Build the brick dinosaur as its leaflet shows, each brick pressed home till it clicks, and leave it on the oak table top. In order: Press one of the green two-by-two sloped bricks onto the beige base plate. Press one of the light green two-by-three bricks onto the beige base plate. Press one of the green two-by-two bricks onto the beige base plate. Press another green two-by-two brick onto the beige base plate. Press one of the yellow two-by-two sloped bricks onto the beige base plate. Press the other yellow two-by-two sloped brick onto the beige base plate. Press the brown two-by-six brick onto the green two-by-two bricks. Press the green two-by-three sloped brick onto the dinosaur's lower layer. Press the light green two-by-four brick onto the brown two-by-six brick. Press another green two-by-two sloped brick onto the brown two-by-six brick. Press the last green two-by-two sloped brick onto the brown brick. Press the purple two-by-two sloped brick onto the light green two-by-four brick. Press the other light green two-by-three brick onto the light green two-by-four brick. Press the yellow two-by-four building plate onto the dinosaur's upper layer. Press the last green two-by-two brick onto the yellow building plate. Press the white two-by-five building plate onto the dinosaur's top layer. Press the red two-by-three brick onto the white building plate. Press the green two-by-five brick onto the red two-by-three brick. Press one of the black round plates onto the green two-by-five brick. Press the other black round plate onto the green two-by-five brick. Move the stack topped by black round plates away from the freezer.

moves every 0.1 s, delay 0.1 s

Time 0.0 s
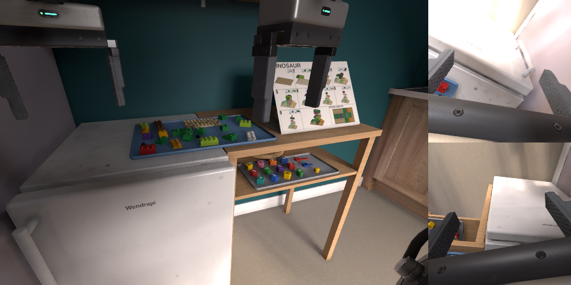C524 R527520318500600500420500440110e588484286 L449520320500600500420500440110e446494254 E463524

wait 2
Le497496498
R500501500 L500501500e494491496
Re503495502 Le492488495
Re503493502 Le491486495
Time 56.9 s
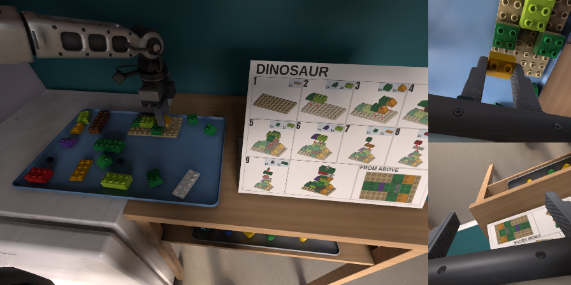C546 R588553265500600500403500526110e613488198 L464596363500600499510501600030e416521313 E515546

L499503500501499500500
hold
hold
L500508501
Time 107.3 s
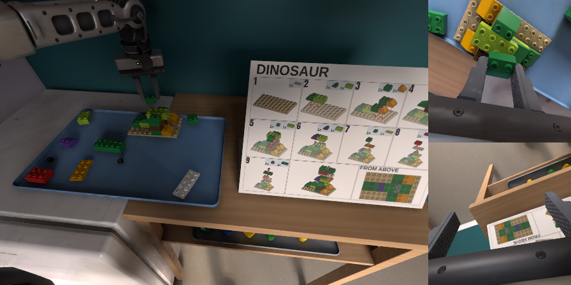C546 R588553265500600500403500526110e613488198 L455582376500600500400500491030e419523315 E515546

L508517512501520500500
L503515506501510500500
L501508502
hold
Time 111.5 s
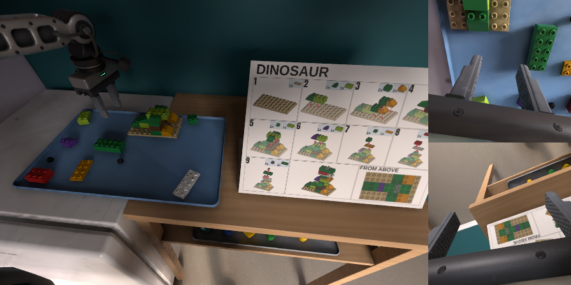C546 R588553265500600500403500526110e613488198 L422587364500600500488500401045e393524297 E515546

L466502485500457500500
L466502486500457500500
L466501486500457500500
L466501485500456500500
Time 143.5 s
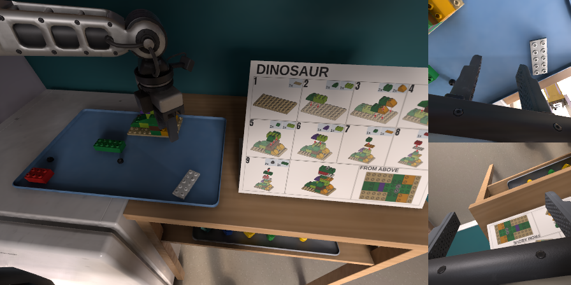C546 R588553265500600500403500526110e613488198 L474583333500600500566500425045e407517307 E515546

L523520451499470500500
L516522466500479500500
L508523482500489499500
L502518493
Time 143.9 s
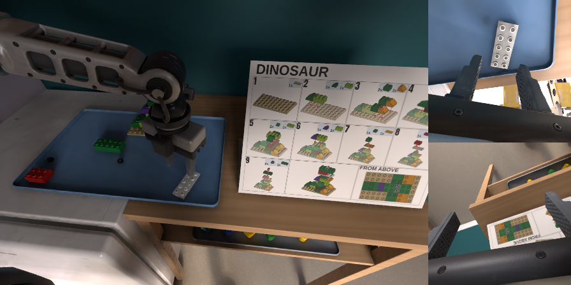C546 R588553265500600500403500526110e613488198 L482593315500600500589500454045e412520311 E515546

L500509499499499500500
L500503500
hold
hold
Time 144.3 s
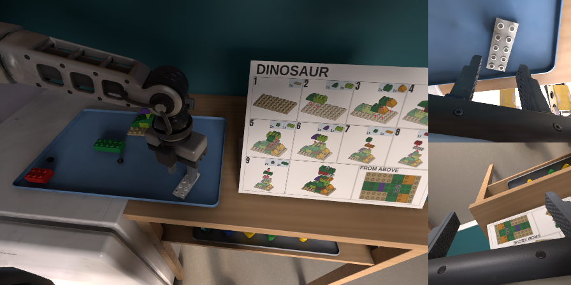C546 R588553265500600500403500526110e613488198 L482595315500600500589500455045e413521311 E515546

hold
L500511501e503502502
L500523500e503507503
L500528500e505511504
L500525500
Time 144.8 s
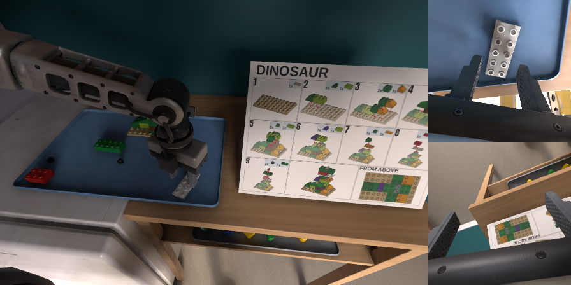C546 R588554265500600500403500526110e613488198 L482601315500600499589500455045e414522312 E515546

L501516500
L500508500
hold
hold
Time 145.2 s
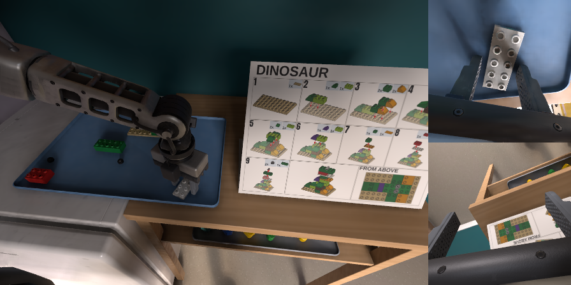C546 R588554265500600500403500526110e613488198 L482608315500600500589500455045e415526313 E515546

L500500500501499499460
L500500500501499500460
L500500500500500500460
L500500500500500500490
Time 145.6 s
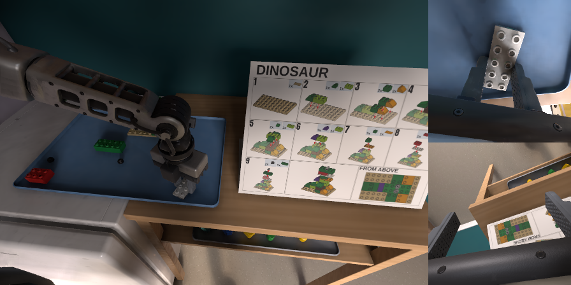C546 R588554265500600500403500526110e613488198 L482608315500600500590500456031e415526313 E515546

L500500500500500500490
L500500500500500500490
hold
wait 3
L500493500
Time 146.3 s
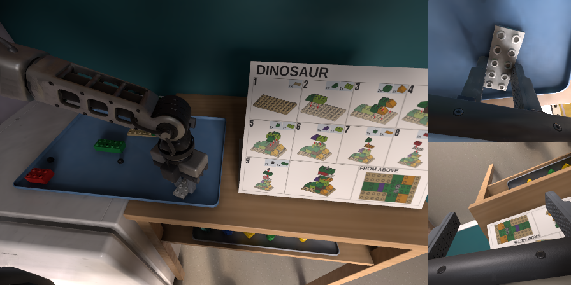C546 R588554265500600500403500526110e613488198 L482608315500600500590500456031e415526313 E515546

L499485503500502500500
L493474515500509500500
L486467528500517500500
L482464541500525500500
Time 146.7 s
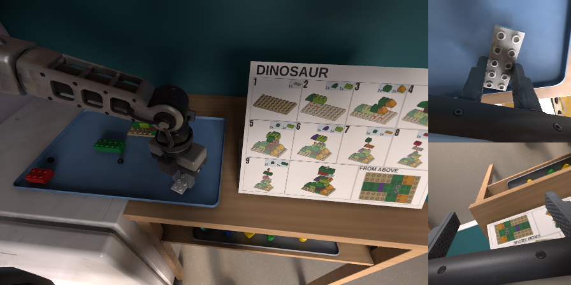C546 R588554265500600500403500526110e613488198 L481602317500600500587500451031e413524312 E515546

L478465548500530501500
L477466552500531501500
L476467552500532500500
L476469552500533500500
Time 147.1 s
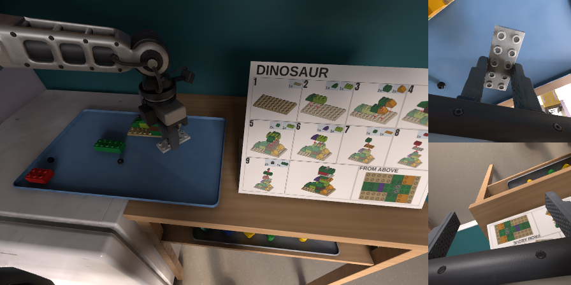C546 R588554265500600500403500526110e613488198 L471585339500600500556500417031e407519308 E515546

L476471554501534500500e509492504
L476477556501535501500
L476485554501533501500
L481501540500525501500
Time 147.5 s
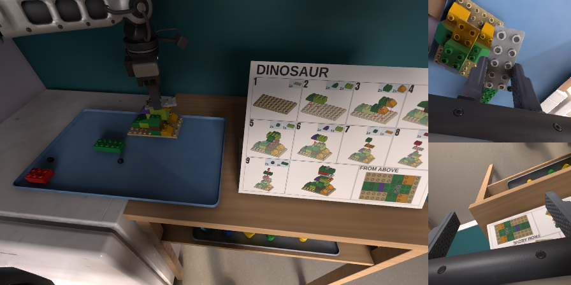C546 R588554265500600500403500526110e613488198 L462574360500600500516500401031e410516309 E515546

L488514523500515500500
L495515510501507500500
L499509503
L500504501
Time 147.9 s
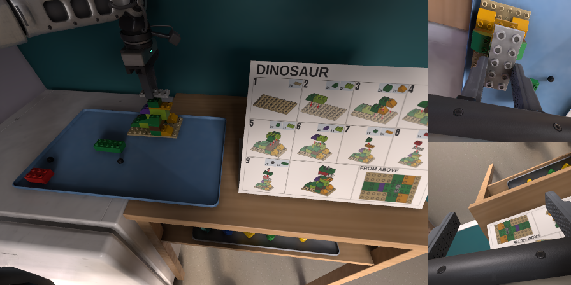C546 R588554265500600500403500526110e613488198 L456577371501600499491500400031e415519312 E515546

L500502500
hold
hold
L500502500
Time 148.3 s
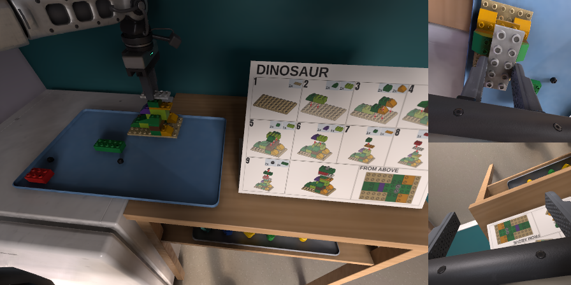C546 R588554265500600500403500526110e613488198 L456578372500600500491500400031e415519312 E515546

L501505499500501501500
L501506499
L500505500
L500506500
